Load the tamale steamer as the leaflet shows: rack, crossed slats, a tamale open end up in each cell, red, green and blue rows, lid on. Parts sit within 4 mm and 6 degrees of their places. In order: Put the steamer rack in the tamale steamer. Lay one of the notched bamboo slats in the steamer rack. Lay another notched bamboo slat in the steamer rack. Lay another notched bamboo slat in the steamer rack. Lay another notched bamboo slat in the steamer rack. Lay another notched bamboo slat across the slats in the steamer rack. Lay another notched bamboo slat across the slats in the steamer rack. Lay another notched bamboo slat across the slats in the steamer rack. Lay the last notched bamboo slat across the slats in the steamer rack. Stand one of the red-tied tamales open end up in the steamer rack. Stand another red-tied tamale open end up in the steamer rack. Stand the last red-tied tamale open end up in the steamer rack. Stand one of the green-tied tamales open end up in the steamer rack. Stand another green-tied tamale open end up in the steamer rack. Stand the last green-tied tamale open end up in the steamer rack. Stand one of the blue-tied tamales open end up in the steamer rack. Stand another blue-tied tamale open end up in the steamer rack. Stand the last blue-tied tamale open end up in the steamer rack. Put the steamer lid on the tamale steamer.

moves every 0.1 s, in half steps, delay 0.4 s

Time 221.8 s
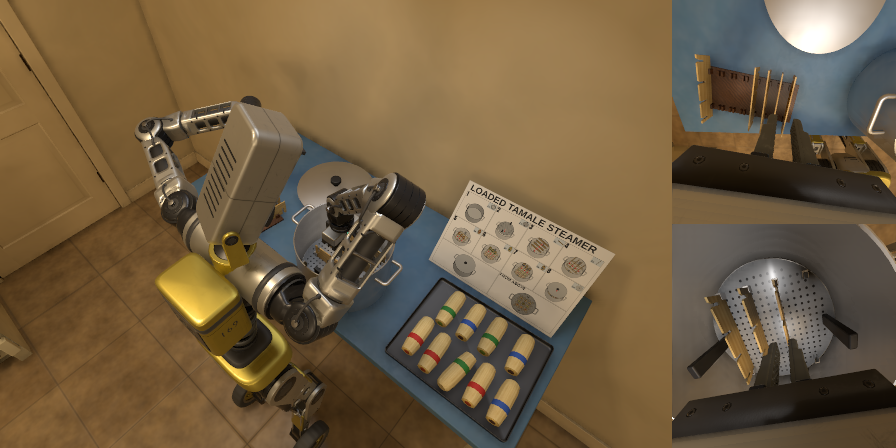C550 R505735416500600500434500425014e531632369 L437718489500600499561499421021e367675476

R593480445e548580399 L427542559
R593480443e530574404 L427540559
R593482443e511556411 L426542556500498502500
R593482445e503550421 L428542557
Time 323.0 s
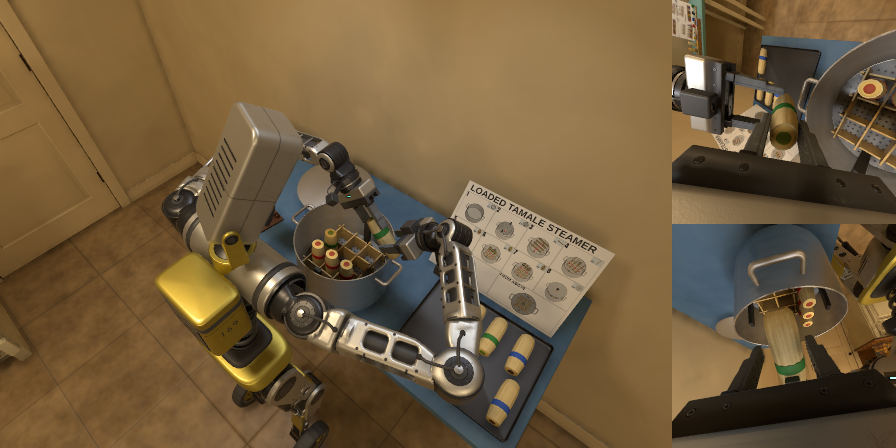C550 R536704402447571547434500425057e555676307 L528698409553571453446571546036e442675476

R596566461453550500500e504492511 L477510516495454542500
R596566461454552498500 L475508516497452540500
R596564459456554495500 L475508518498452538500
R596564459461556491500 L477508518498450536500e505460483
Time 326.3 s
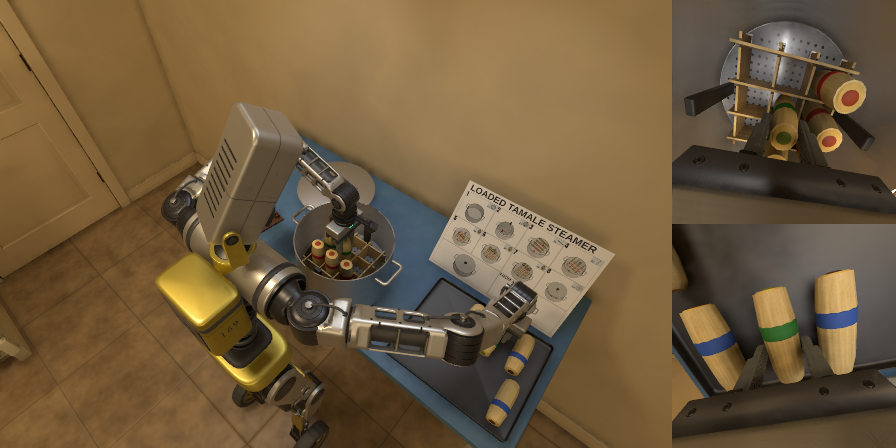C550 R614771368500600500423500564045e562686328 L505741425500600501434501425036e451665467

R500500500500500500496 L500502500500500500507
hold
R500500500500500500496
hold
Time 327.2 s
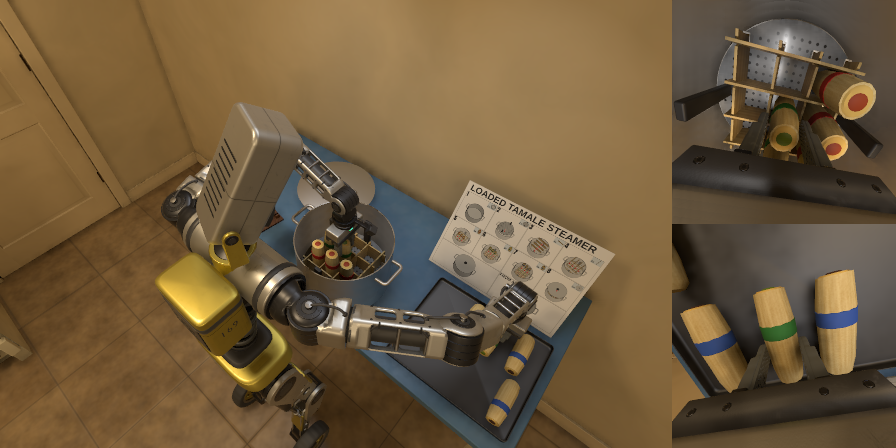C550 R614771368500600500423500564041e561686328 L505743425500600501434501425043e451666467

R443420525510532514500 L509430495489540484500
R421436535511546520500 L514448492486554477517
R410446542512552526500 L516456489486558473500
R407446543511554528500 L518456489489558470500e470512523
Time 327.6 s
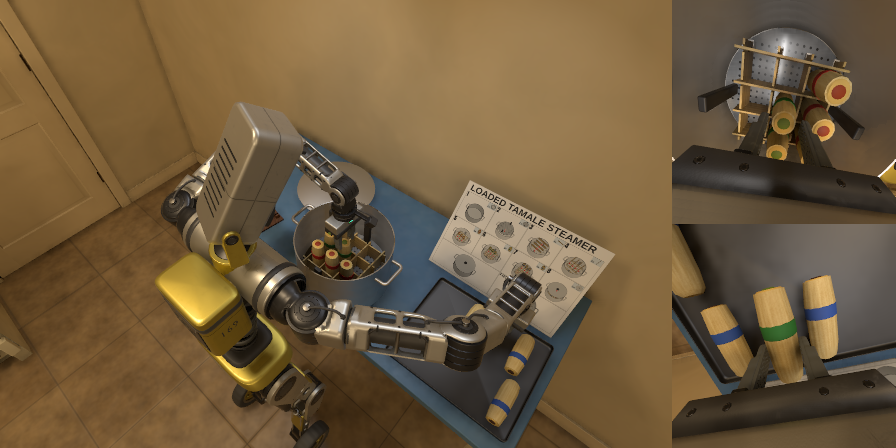C550 R610756370498600502427497569041e560680322 L506730424503600498429501430043e448659467

R408446541509554530500 L518458487494558466500e470512521
R408444541507552532500 L518458487496558465500e474518520
R408444541505552533500 L518458487498558463500e477520518
R407444543502550535500 L520456487498556461500
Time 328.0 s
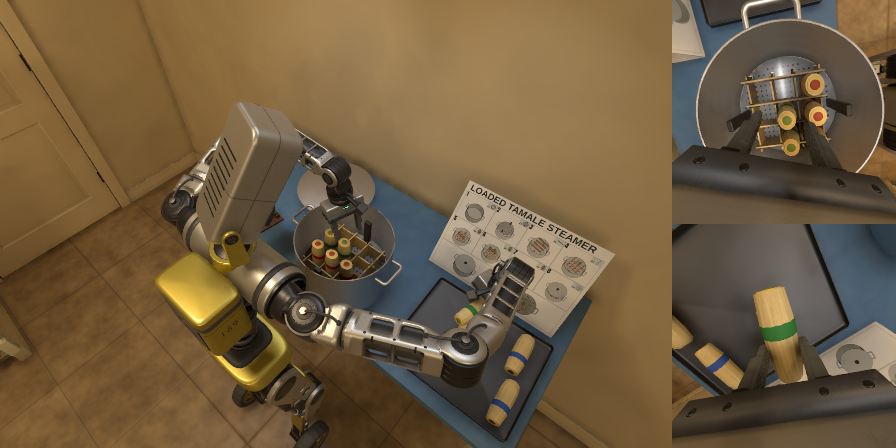C550 R595745377486598512454483587041e558678315 L509720422517598486409510459060e442661472

R408444541500550536500 L520456487501554460500
R408442541500548538500 L518456487503552458500
R408442541497548540500 L518454487506550454500
R408442541497546542500e495490493 L520452489508546455500
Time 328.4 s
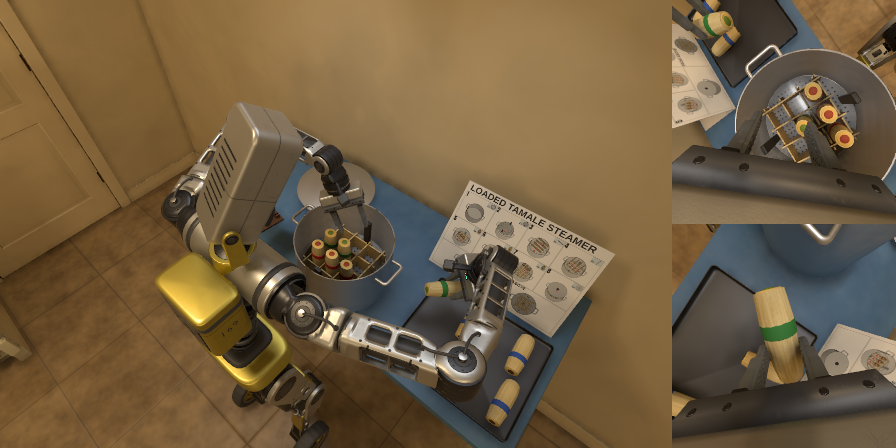C550 R573731386470592526500473596041e555677308 L513710419535589470408538505060e435666477

R410442542495544544500 L520446487507536461500
R412442542493542543500 L523442486505526470500e505492497
R418448539494532535500 L516454489e509486493
R428454532496522526500 L509474493503504496500
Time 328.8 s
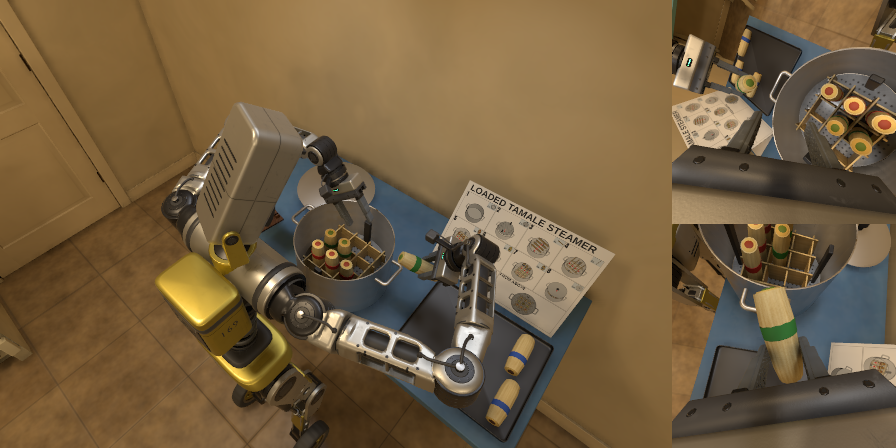C550 R553719395457582538541481589041e554676306 L517700416549576458432564537060e432672480

R450468522498512514500 L504490499
R474482512 L502496500
R491492505
hold
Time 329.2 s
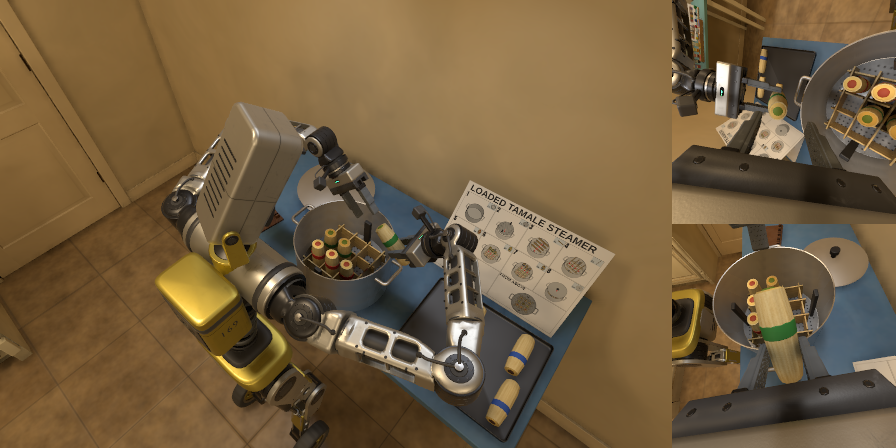C550 R535708403448572546564498577041e554674307 L521690414553571454446570547060e434670479

hold
L512516490
L522532479500500498500
R500500500500500502500 L526536476
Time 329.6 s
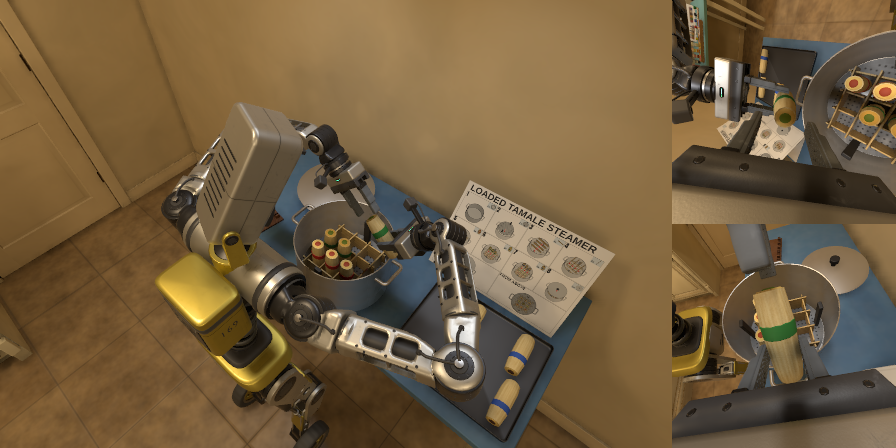C550 R532706405447571547566500575041e554673307 L521690414553571454447570547060e434670479

R500500500 L524530480
L516524487
L510516490
hold
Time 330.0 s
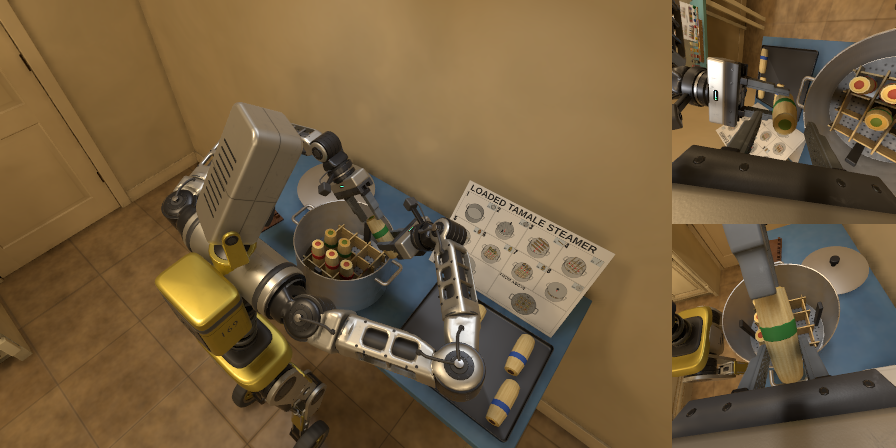C550 R532706405447571547566500575041e554673307 L524694411554571454447571547060e437671478

L502502498
hold
L500500500500500500496
hold
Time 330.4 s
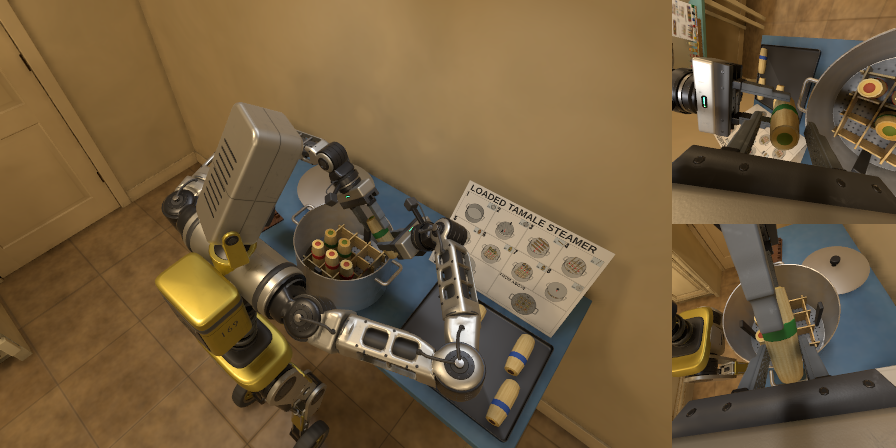C550 R532706405446571546566500575041e555673308 L527698408554571454447571547060e441674476

L500500500500500500496
hold
L500500500500500500496
hold
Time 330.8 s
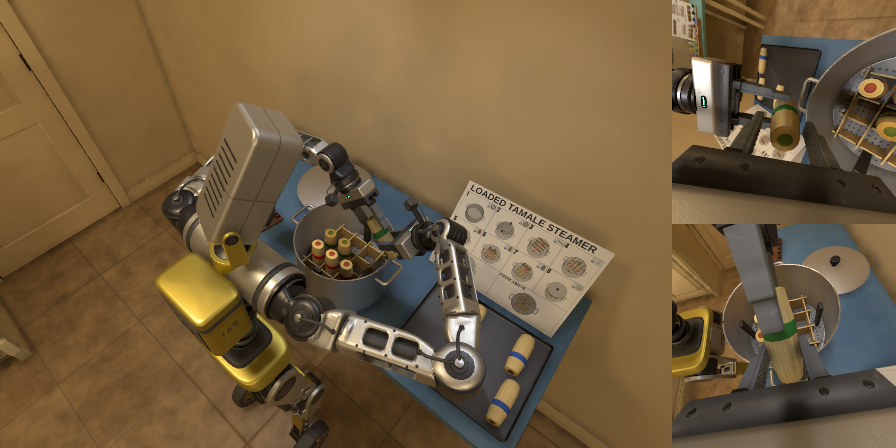C550 R532706405446571546566500575041e555673308 L528698408554571454447571547056e441674476

L498500500500500500496
hold
L500500500500500500496
hold
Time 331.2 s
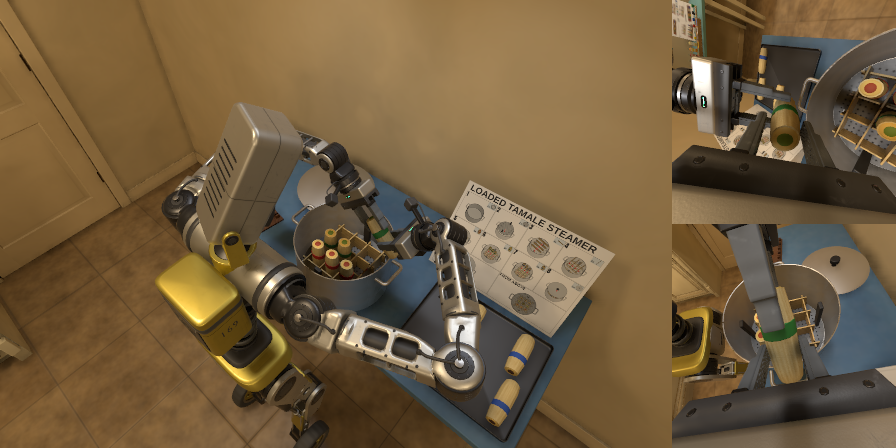C550 R532706405446571546566500575041e555673308 L528698408554571454447571547048e441674476

L500500500500500500496
hold
L500500500498500500496
hold
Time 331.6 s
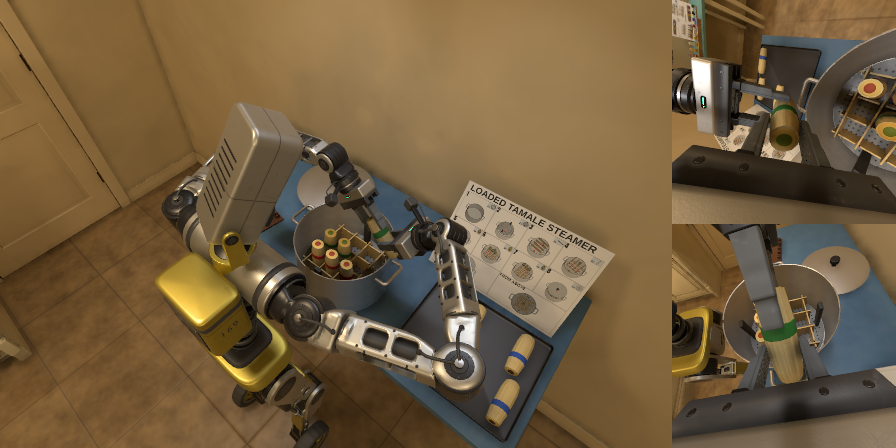C550 R532706405446571546566500575041e555673308 L527699408554571454447571547040e441674476

R500500500500500500517 L500498500500500500496
hold
hold
hold
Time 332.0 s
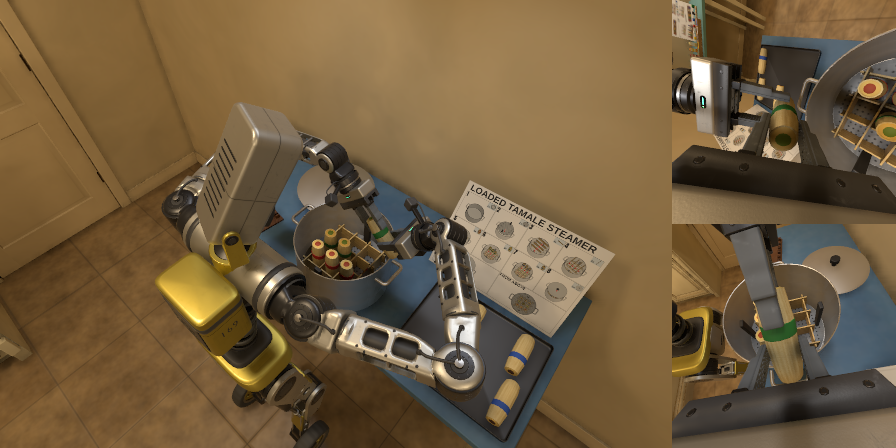C550 R532706405446571546566501575041e555673308 L527699408554570454447571546038e441674476

L500500500500500500496
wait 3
R527484482
R559474465501498496500 L500500502498498502500
R578498460505486485500 L495504503495484517500
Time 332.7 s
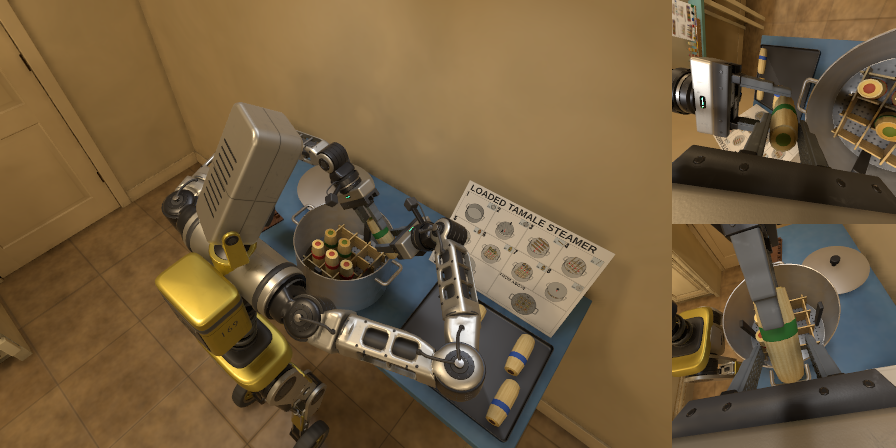C550 R532706405446571546566500575058e555673308 L527699408553571454447571547036e441674476

R585532466507472471500 L489508506492466535500e508462487
R586552470507462461500 L486510508491456543500e513454482
R584558472508454455497 L486510510492452545500e516456478
R584558474506450454500 L486510510494448546500e521458473
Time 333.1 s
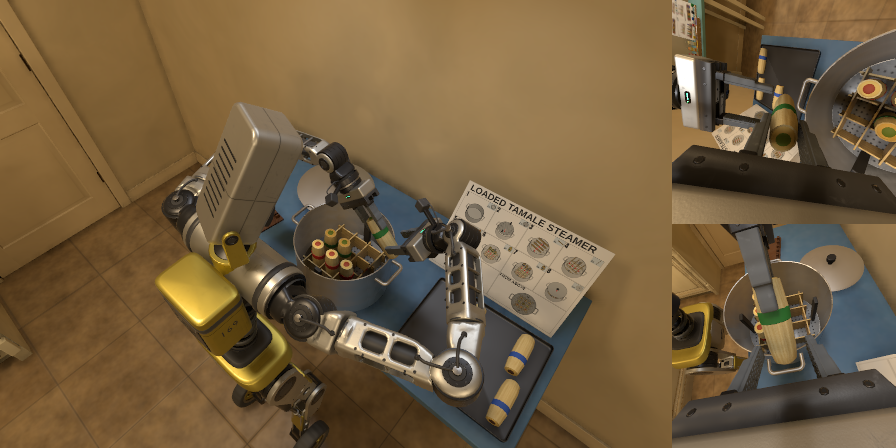C550 R540703400448572546564498576058e554674305 L527699409553571454444570545036e441674476

R584558474503448456500 L485510508497446544500e521460471
R582558473503446458500 L485508508499444540500e519460469
R582558473501446460500 L485508508502444539500e520462467
R584556472496446461500 L486508510504442537500e520464465
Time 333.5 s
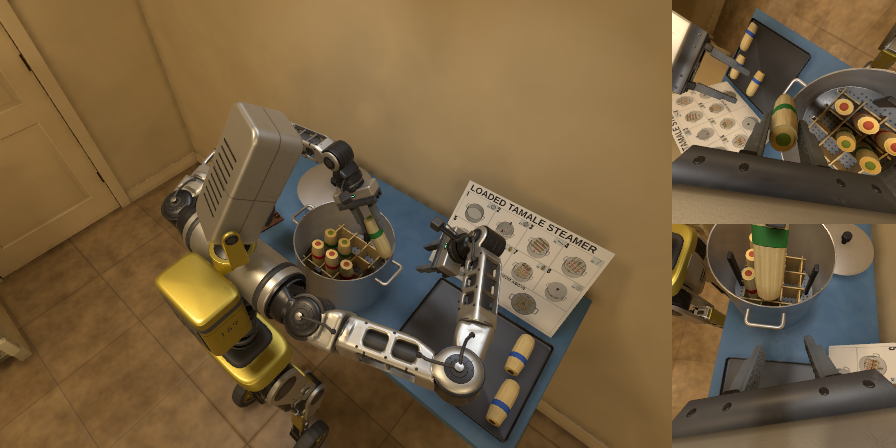C550 R558714393458583536535478591055e554675306 L524701411541585465414548517036e444665472

R584556474494444463500 L486508510506440536500e522468463
R582558473494442466500 L486508510509440532500e521470461
R580560473491440468500 L486508508511440530500e521472459
R571568477489440470500 L486506508512444524500
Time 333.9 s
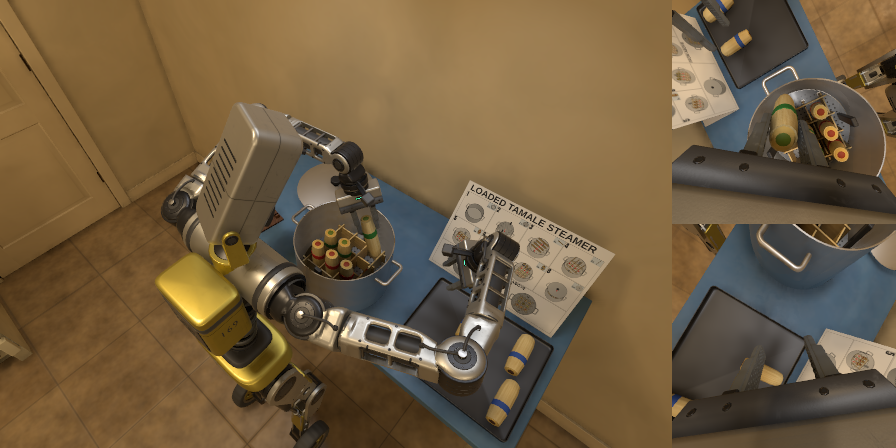C550 R576726387473593523490473596055e556675311 L521703412525595479405520478036e448657466

R558578481486444473500 L486504508513452520500
R537586488489458480500 L488504508508470512500
R519586495494474489500e506516523 L491506505505488505500
R507564497497488493500 L493504503502496502500
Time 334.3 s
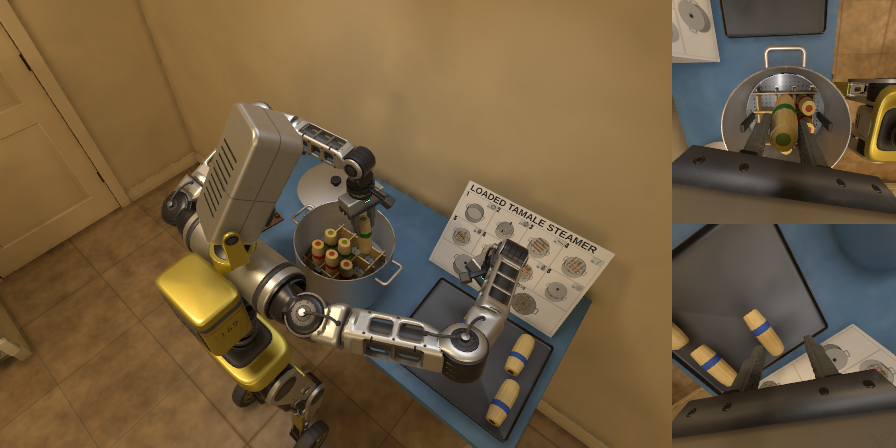C550 R595741381491599507440489579055e559676319 L518705414506600495424501435036e454649455

R502534500
R500514500
hold
hold
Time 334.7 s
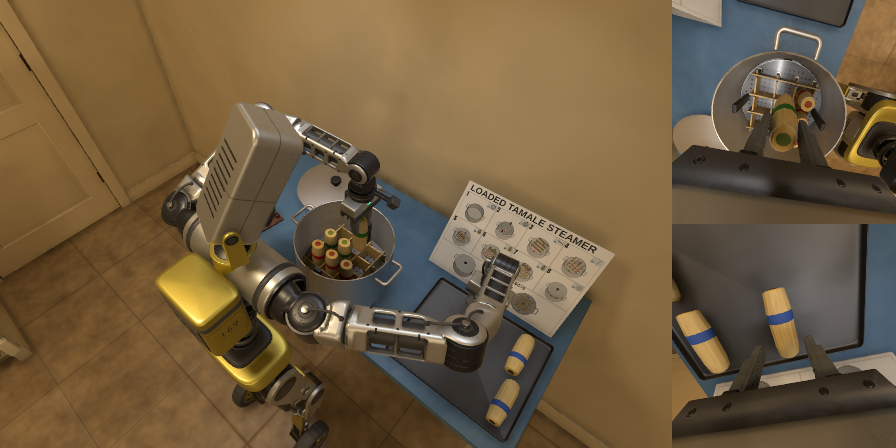C550 R601757379499600500423499564055e560679323 L516706415500600500434500425036e455648453

R498520502 L500534498502500498500
R498540500 L500568498504500499500e511518504
R498546500 L502586498e515528505
R500538500 L502586500e515532505
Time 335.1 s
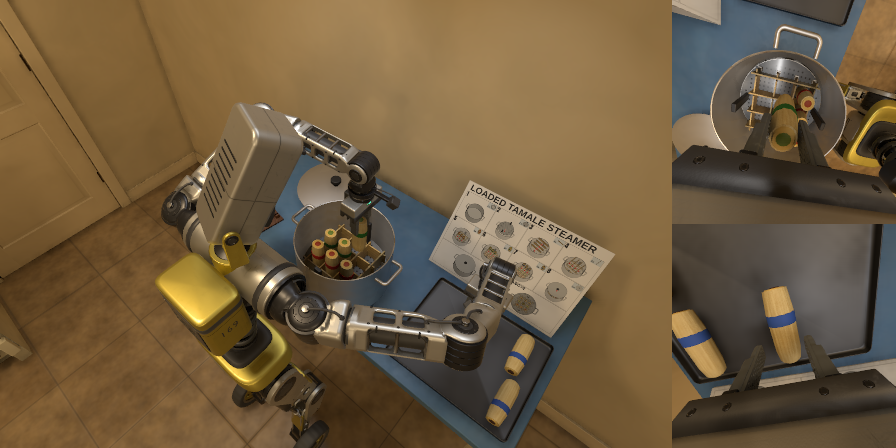C550 R601759379500600500423500564055e561680324 L516706416500600500434500425036e455648453

R500530500 L498576500
R500520500500500500496 L498560500
R500510500 L500556500
R500502500500500500496 L500556500
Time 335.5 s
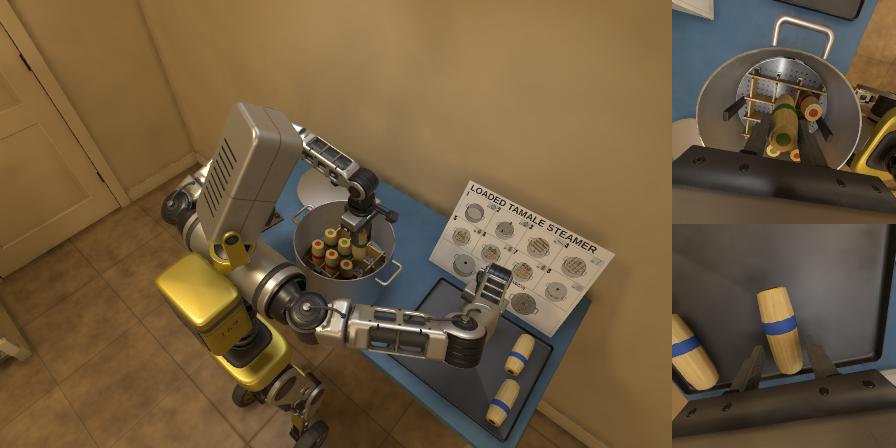C550 R601768379500600500423500564055e561683326 L516723415500600502434502425036e458654454

L500546500
R500500500500500500496 L500534498
L500526500e505506497
R500500500500500500496 L500520500
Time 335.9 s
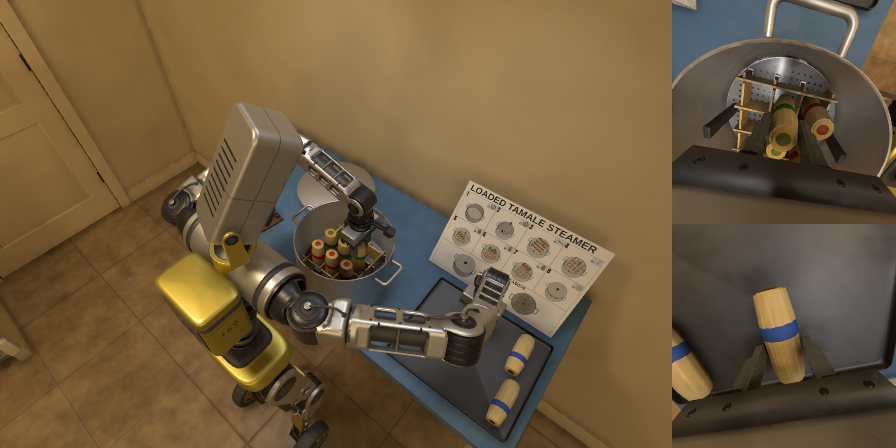C550 R601771379500600500423500564046e561684327 L516735415500600502434502425036e460659455

L500510500
R500500500500500500496
L500500500500500500510
R500500500500500500496 L500500500500500500507
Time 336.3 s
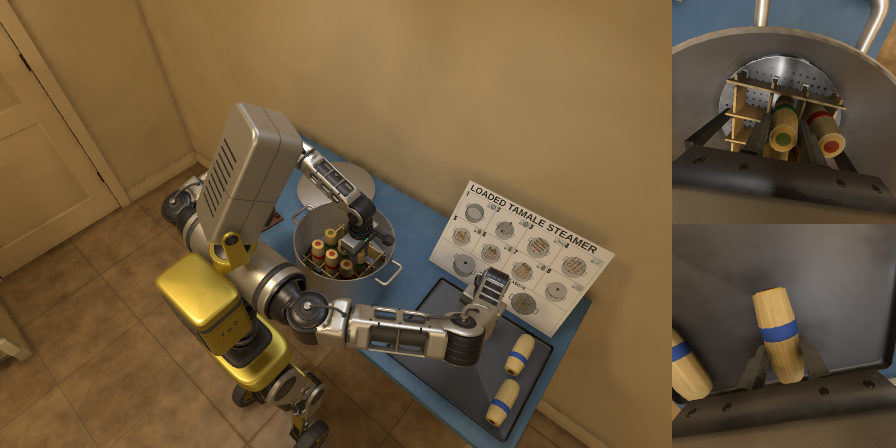C550 R600771379500600500423500564042e561684327 L516742415500600502434502425036e461663455

hold
hold
hold
hold
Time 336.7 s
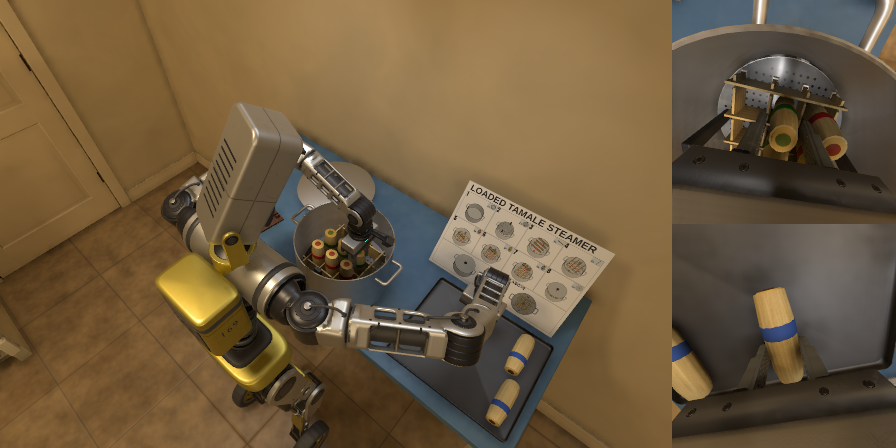C550 R600771379500600500423500564041e561684327 L516743415500600502434502425044e462663455

R500472500 L500478500
R498442502500502500500 L500454500
R485418508503512505500 L500428500497510495500
R466410510507524509500 L500416500493524491500
R444416521511538518500 L502424500489540484500e463474528
R424430528512552524500 L502440498486554477517
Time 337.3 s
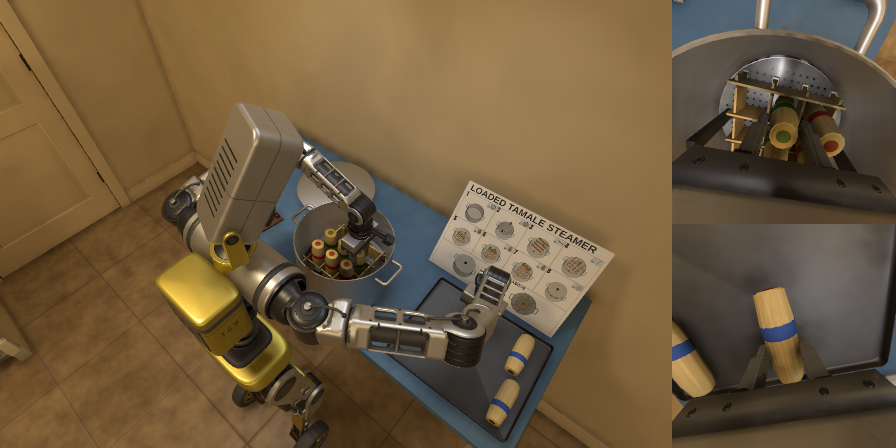C550 R600765379500600500424500564040e561682325 L516738415500600502434502425043e461661455

R415440532511558528500 L504448501486560473500
R415440532511558532500 L504450503489560470500
R415440532508558534500e492490478 L502450502493558468500
R413440532504558535500 L502448502495558467500
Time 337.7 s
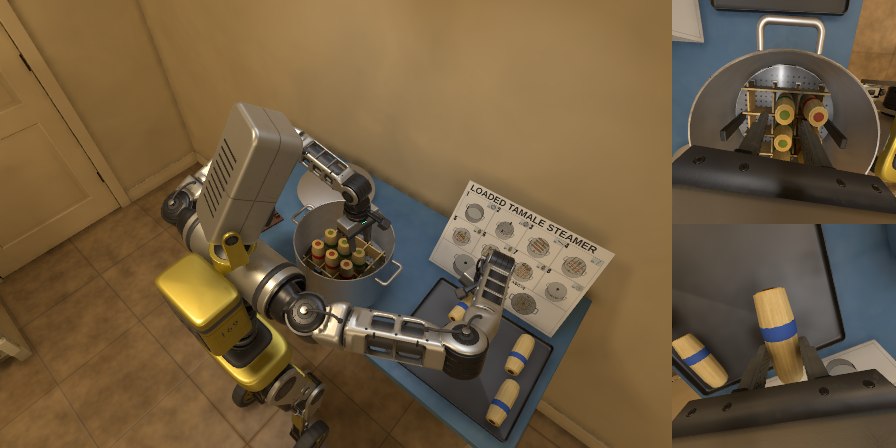C550 R589748383490599509445487582040e559678318 L517722415511599493416505446045e453657461

R413438532502556537500 L502448502496558463500e456514535
R413438532501554541500 L502448502498556461500
R415438532499552542500 L502446502501554460500
R415436532497552544500 L502446502503552456500
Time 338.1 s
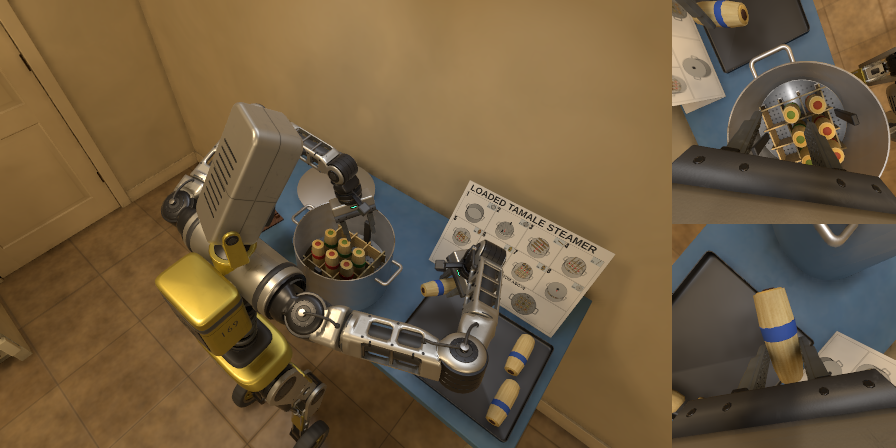C550 R573737389476595521483474595040e557676313 L517713415526595480404522480060e446659468

R415436532494550546500 L501446504506550454500
R415436532494546546500 L502446502508546455500
R422440529493538539500 L509452495508536463500
R431446527492530533500 L518462491506524475500e504502499
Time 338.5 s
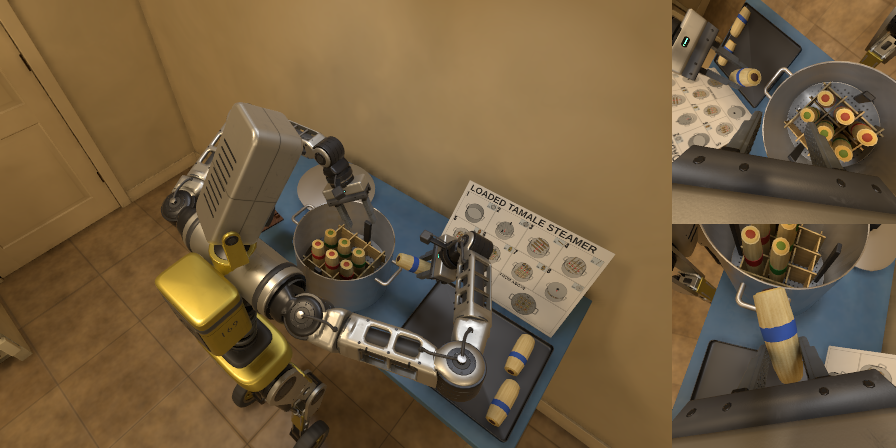C550 R555723396461585534529477593040e555676309 L517701416541584465415549519060e437663475

R450462518496518522500 L518482489502512488500
R472478509 L514500490501504496500
R489490504 L507506493
L502504498
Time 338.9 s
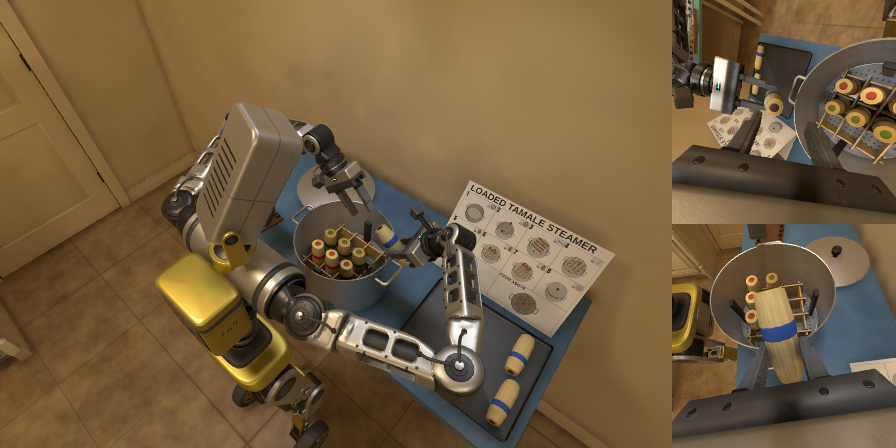C550 R537710403449574545561495579040e555675307 L519690416552572455443569544060e432669480

R500500500
hold
L502504498
L512516490
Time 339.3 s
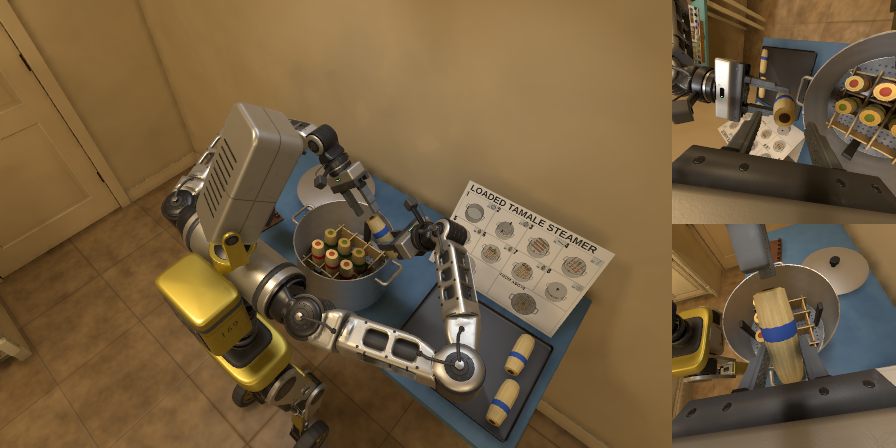C550 R532706405447571547566500575040e555674307 L521689414553571454447571547060e434669479

L521530481
L526534478
L524530480
L517522485
L512514490
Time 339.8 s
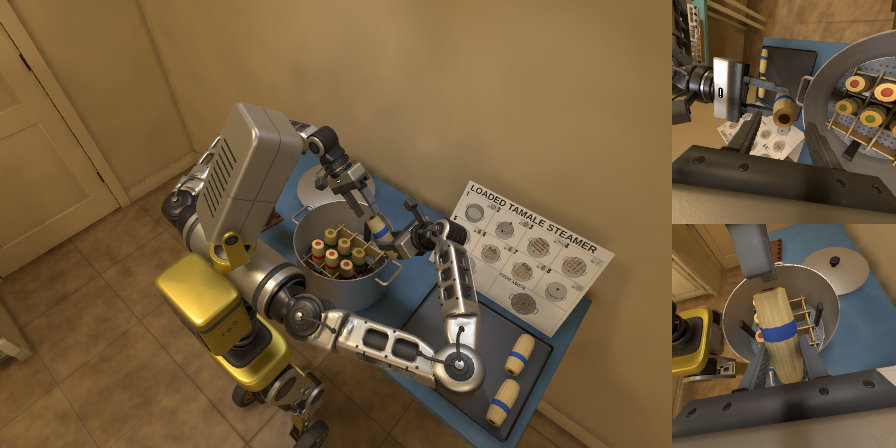C550 R532706405447571547566500576040e555674307 L522691413553571454447571547060e435669478

L505506495
hold
L500500500
L500500500500500500496
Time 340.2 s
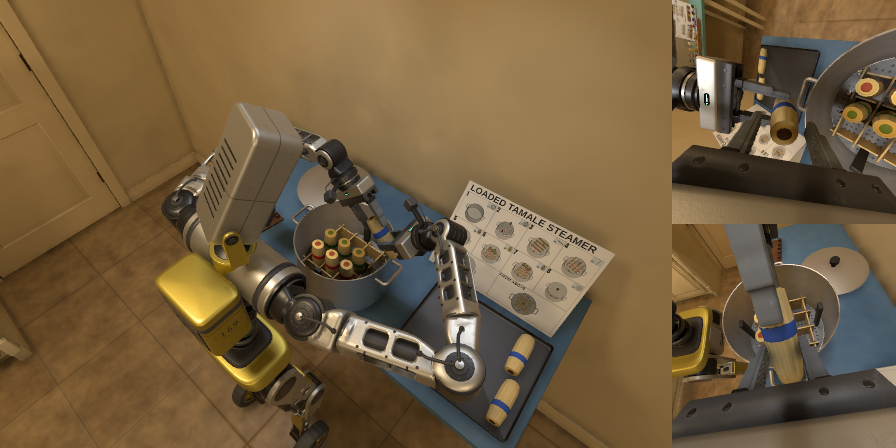C550 R532706405447571547566500576040e555674307 L527697409553571454447570547060e440672476

hold
L500500500500500500496
hold
L500500500500500500496
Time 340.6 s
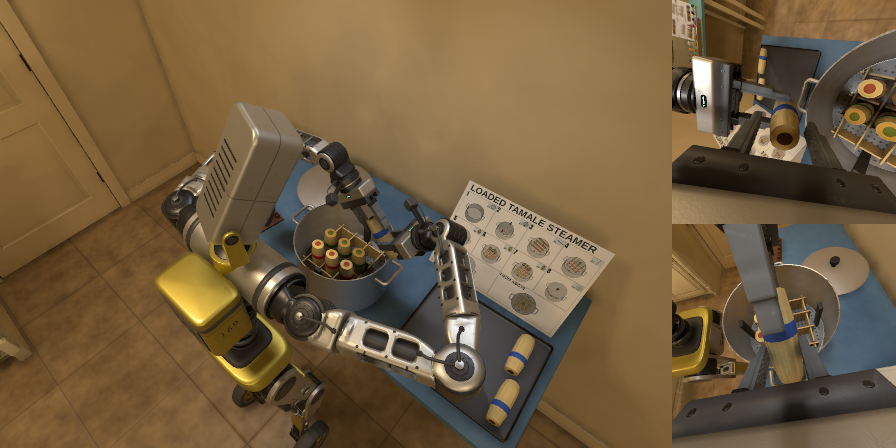C550 R532706405447571547566500576040e555674307 L528698409553571454446571547060e441672476

hold
L500500500500500500496
hold
L500500500500500500496
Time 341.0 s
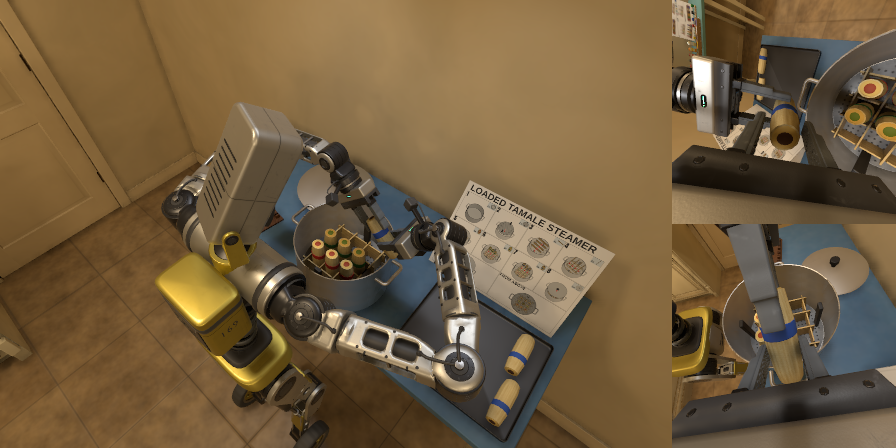C550 R532706405447571547566500576040e555674307 L528698409553571454446571546052e441672476

hold
L500498500500500500496
hold
L500498500500500498496
